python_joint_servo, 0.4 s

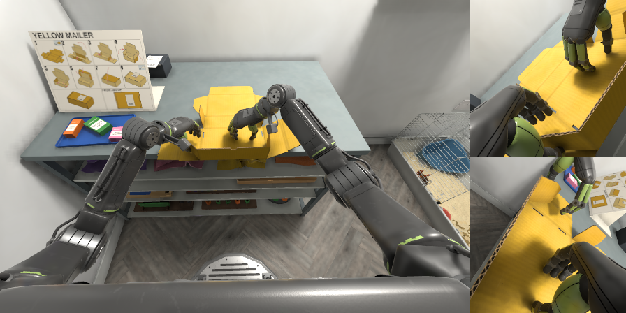R joints 51 13 -38 71 62 -78 -52, 565 -43 18, 11 -3 -99, 15 99 -1, 45, tips 15 16 125, 21 75 125, 4 77 125, -12 78 122, -28 80 110. L joints 25 26 -23 109 33 -71 8, 526 141 42, 18 -12 -98, -89 41 -21, 49, tips 16 -14 125, 21 -78 125, 4 -77 125, -12 -78 122, -28 -80 109. Torso joints 375. Base. Head -1 54. Camera 93 -1 535, 59 -1 -81, -2 -100 0
right.servo_j([0.882, 0.229, -0.665, 1.231, 1.083, -1.365, -0.905])
right.gripper.move(0.045)
right.move_thumb(0.015, 0.016, 0.125)
right.move_index(0.021, 0.075, 0.125)
right.move_middle(0.004, 0.077, 0.125)
right.move_ring(-0.012, 0.078, 0.122)
right.move_little(-0.028, 0.080, 0.110)
left.servo_j([0.437, 0.454, -0.393, 1.907, 0.573, -1.234, 0.138])
left.gripper.move(0.049)
left.move_thumb(0.016, -0.014, 0.125)
left.move_index(0.021, -0.078, 0.125)
left.move_middle(0.004, -0.077, 0.125)
left.move_ring(-0.012, -0.078, 0.122)
left.move_little(-0.028, -0.080, 0.109)
torso.move(0.375)
base.move(0.000, 0.000, 0.000)
head.move(-0.019, 0.937)

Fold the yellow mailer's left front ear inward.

right.servo_j([0.878, 0.226, -0.680, 1.214, 1.064, -1.362, -0.908])
right.gripper.move(0.048)
right.move_thumb(0.016, 0.016, 0.125)
right.move_index(0.022, 0.082, 0.126)
left.servo_j([0.588, 0.431, -0.452, 1.681, 0.892, -1.215, -0.150])
left.gripper.move(0.044)
left.move_thumb(0.015, -0.018, 0.124)
left.move_middle(0.004, -0.078, 0.125)
